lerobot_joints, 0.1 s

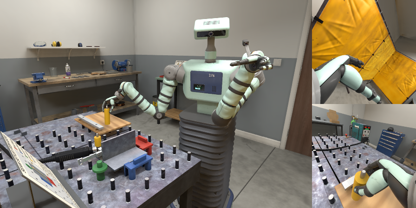R joints 12 12 58 125 47 -109 75, 354 -565 926, 53 12 -84, 23 -97 0, 30, tips 12 17 104, 18 59 105, 3 60 106. L joints 61 -10 30 135 21 -107 97, 532 258 1266, 88 -46 -8, -47 -88 -5, 81, tips 13 10 103, 18 -89 104, 3 -89 105. Torso joints 250. Base. Camera 1181 337 1313, -81 -51 -28, -53 85 -1
{"right_j1.pos": 12.3, "right_j2.pos": 11.9, "right_j3.pos": 57.5, "right_j4.pos": 124.9, "right_j5.pos": 46.9, "right_j6.pos": -109.3, "right_j7.pos": 74.5, "right_grip.pos": 37, "right_thumb_x.pos": 12.1, "right_thumb_y.pos": 16.8, "right_thumb_z.pos": 104.4, "right_index_x.pos": 18.1, "right_index_y.pos": 59.3, "right_index_z.pos": 105.4, "right_middle_x.pos": 3.2, "right_middle_y.pos": 59.7, "right_middle_z.pos": 105.5, "left_j1.pos": 60.9, "left_j2.pos": -10.3, "left_j3.pos": 29.6, "left_j4.pos": 134.5, "left_j5.pos": 20.6, "left_j6.pos": -106.5, "left_j7.pos": 96.8, "left_grip.pos": 100, "left_thumb_x.pos": 12.7, "left_thumb_y.pos": 10.3, "left_thumb_z.pos": 103.3, "left_index_x.pos": 17.8, "left_index_y.pos": -89.0, "left_index_z.pos": 104.3, "left_middle_x.pos": 3.4, "left_middle_y.pos": -89.5, "left_middle_z.pos": 105.3, "t1.pos": 249.9, "forward.pos": 0.0, "left.pos": 0.0, "turn_left.pos": 0.0}

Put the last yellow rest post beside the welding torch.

{"right_j1.pos": 7.7, "right_j2.pos": 13.3, "right_j3.pos": 55.1, "right_j4.pos": 126.6, "right_j5.pos": 56.5, "right_j6.pos": -110.1, "right_j7.pos": 73.1, "right_grip.pos": 19, "right_thumb_x.pos": 13.5, "right_thumb_y.pos": 31.0, "right_thumb_z.pos": 101.8, "right_index_x.pos": 17.5, "right_index_y.pos": 51.0, "right_index_z.pos": 103.5, "right_middle_x.pos": 3.7, "right_middle_y.pos": 53.4, "right_middle_z.pos": 104.2, "left_j1.pos": 60.8, "left_j2.pos": -10.3, "left_j3.pos": 29.6, "left_j4.pos": 134.5, "left_j5.pos": 20.6, "left_j6.pos": -106.4, "left_j7.pos": 96.8, "left_grip.pos": 100, "left_thumb_x.pos": 12.7, "left_thumb_y.pos": 10.2, "left_thumb_z.pos": 103.3, "left_index_x.pos": 17.8, "left_index_y.pos": -89.0, "left_index_z.pos": 104.3, "left_middle_x.pos": 3.4, "left_middle_y.pos": -89.4, "left_middle_z.pos": 105.3, "t1.pos": 250.1, "forward.pos": 0.1, "left.pos": 0.1, "turn_left.pos": 0.0}
